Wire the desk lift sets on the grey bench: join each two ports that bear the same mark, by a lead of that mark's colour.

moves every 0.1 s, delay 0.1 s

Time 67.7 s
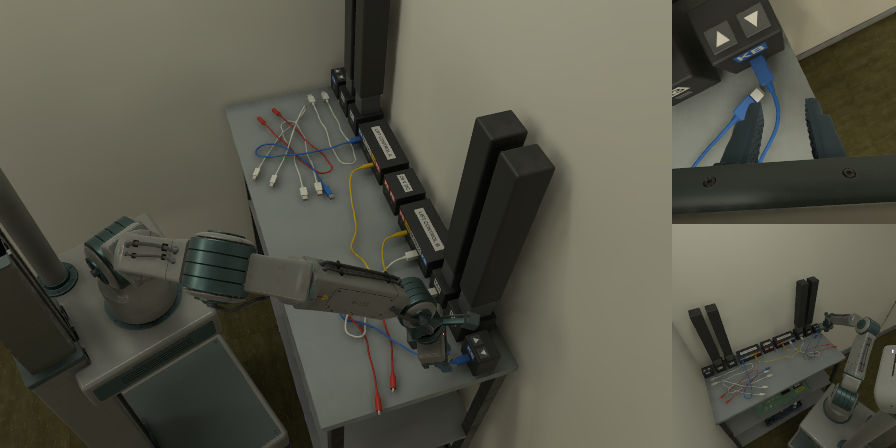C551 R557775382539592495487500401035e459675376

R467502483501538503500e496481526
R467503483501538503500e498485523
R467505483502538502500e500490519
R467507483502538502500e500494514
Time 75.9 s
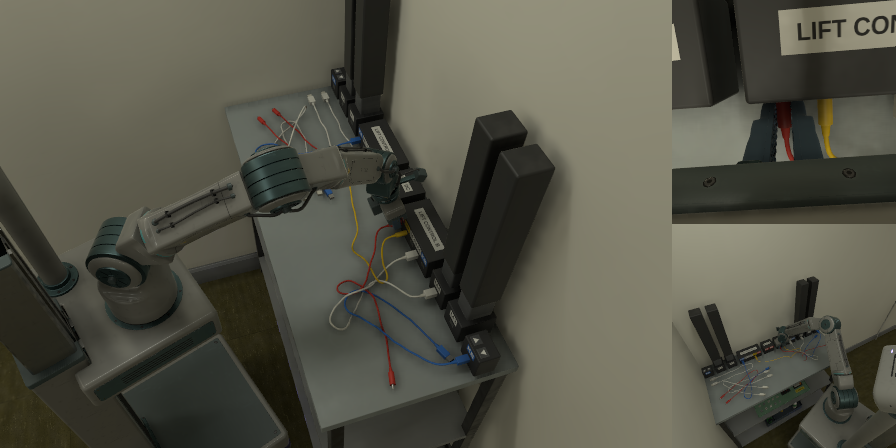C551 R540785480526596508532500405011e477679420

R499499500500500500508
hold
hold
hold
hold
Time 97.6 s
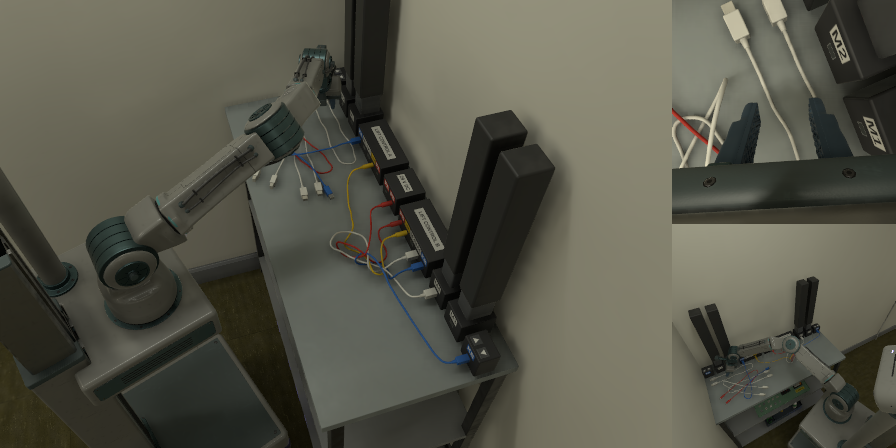C551 R493777584506591540600492503040e471702474

R478510547502480499500
R485510533502485499500
R493506517502492499500
hold
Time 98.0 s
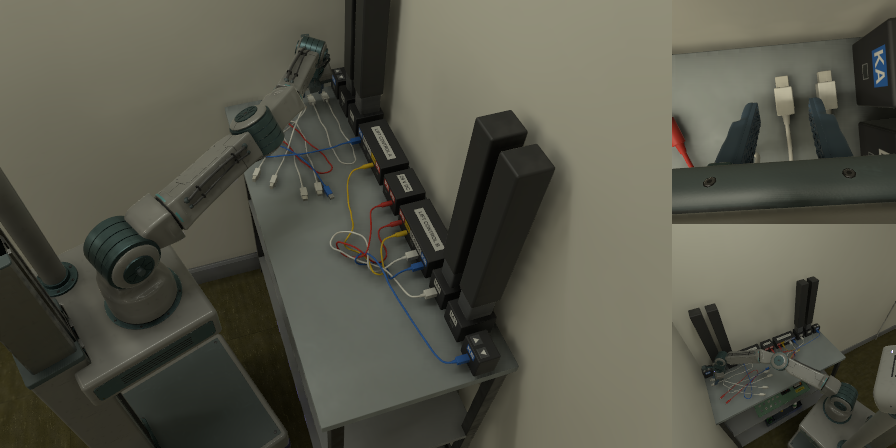C551 R485781602496590543595490530040e459720493

R501499500
hold
hold
hold
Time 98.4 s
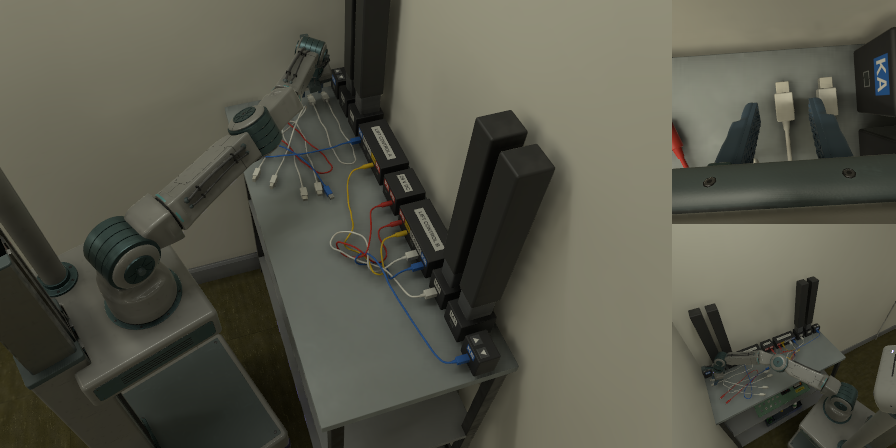C551 R485782603496590543595489530040e458722495

R501499499
hold
R501499500
hold
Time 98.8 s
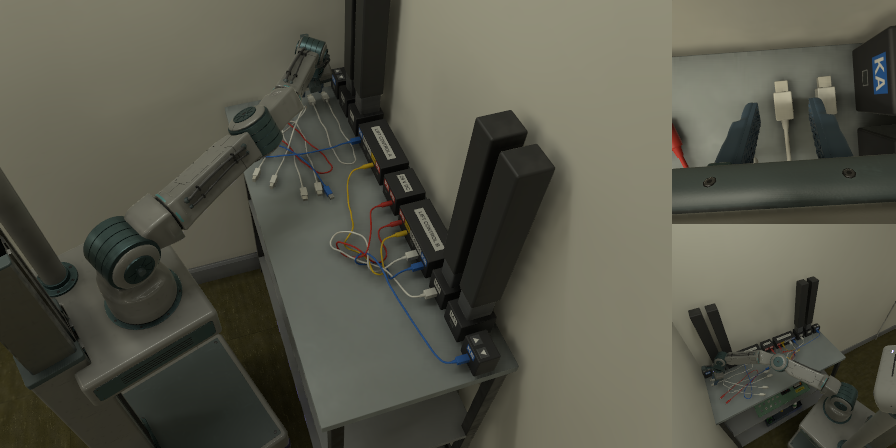C551 R485781603496590543595489530040e458721494

hold
hold
R500505500502499504490
R500510501504498508500
R501513502505498509500
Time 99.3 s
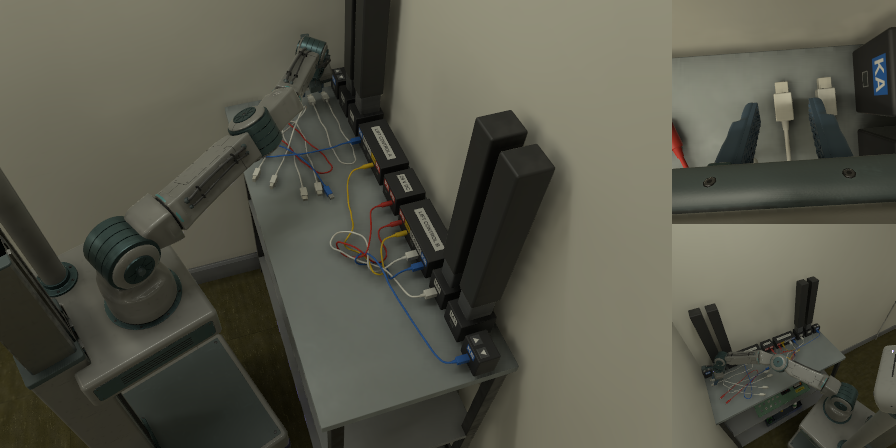C551 R485782603494590544595491531035e458723494

R500512502505498508500
R499511501503498505500
R500510500
R499508501
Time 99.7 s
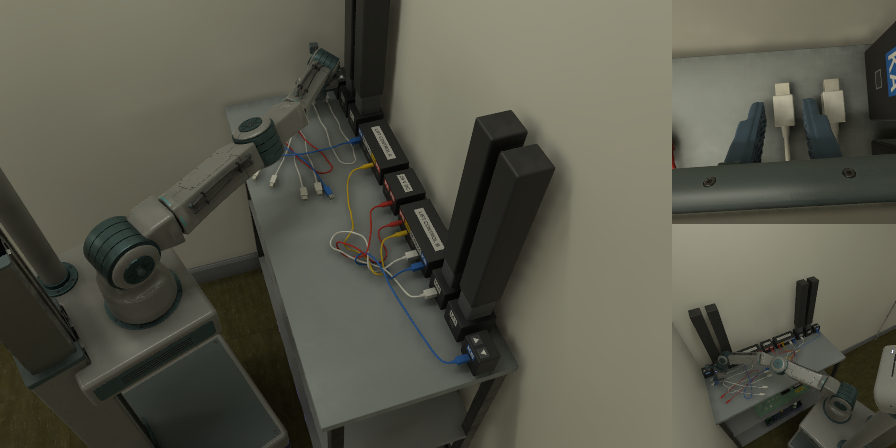C551 R485787603483585549594500533030e459730495

R500505500
hold
hold
hold
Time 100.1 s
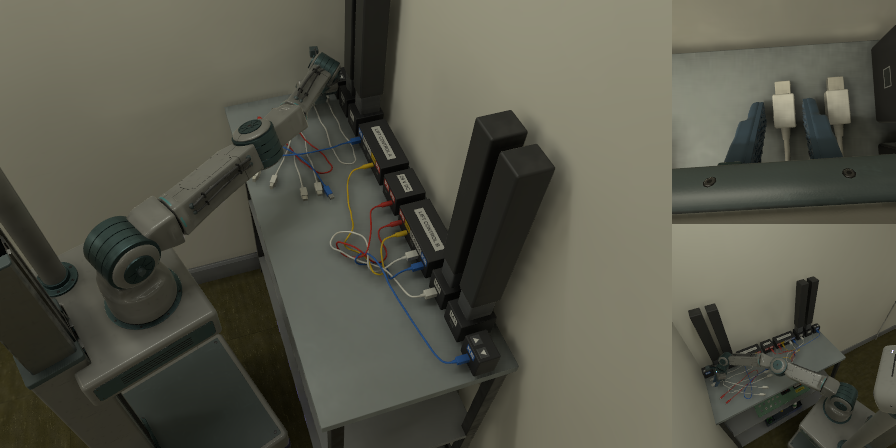C551 R485790603483585549594500534030e458732495

R500500500500500500470
hold
hold
hold
